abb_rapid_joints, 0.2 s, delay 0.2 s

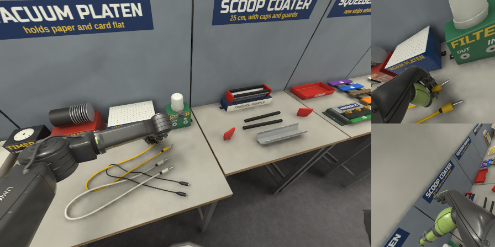R joints 111 52 -55 116 -128 92 -42, 500 -211 1430, 80 56 -19, 57 -82 -3, 96, tips 15 -12 123, 21 106 124, 4 106 125, -13 107 122, -28 104 102. L joints 72 15 -89 81 -142 89 -76, 568 59 856, 0 -5 -100, -83 -55 3, 9, tips 15 -37 124, 21 -62 125, 3 -60 125, -13 -56 123, -28 -57 109. Torso joints 430. Base. Camera 106 -13 1403, 71 -9 -69, -13 -99 0
T_ROB_R: MoveAbsJ [110.9,51.6,-55.1,115.7,-128.2,91.9,-42.1], vmax, fine, tool0;
T_ROB_R: g_MoveTo 96.0;
T_ROB_R: Set_thumb [14.9,-12.0,123.1];
T_ROB_R: Set_index [21.1,105.6,124.2];
T_ROB_R: Set_middle [3.9,106.3,125.3];
T_ROB_R: Set_ring [-12.5,106.7,121.6];
T_ROB_R: Set_little [-28.2,104.4,102.2];
T_ROB_L: MoveAbsJ [72.4,15.3,-89.5,81.1,-141.5,88.6,-76.3], vmax, fine, tool0;
T_ROB_L: g_MoveTo 8.5;
T_ROB_L: Set_thumb [15.3,-37.3,123.7];
T_ROB_L: Set_index [20.8,-62.1,125.4];
T_ROB_L: Set_middle [3.4,-59.5,125.1];
T_ROB_L: Set_ring [-12.7,-56.4,122.5];
T_ROB_L: Set_little [-27.9,-56.6,109.0];
Set_torso [429.5];
Set_base [0.0,0.0,0.0];

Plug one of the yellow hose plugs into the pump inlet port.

T_ROB_R: MoveAbsJ [110.9,51.6,-55.1,115.8,-128.2,92.0,-42.0], vmax, fine, tool0;
T_ROB_L: MoveAbsJ [76.0,28.9,-84.3,98.8,-137.0,96.6,-76.0], vmax, fine, tool0;
T_ROB_L: g_MoveTo 0.0;
T_ROB_L: Set_thumb [18.2,-64.9,110.6];
T_ROB_L: Set_index [20.1,-45.6,119.3];
T_ROB_L: Set_middle [4.1,-51.6,121.9];
T_ROB_L: Set_ring [-12.5,-55.1,121.8];
T_ROB_L: Set_little [-27.8,-56.5,109.0];
Set_base [0.1,-0.1,0.0];
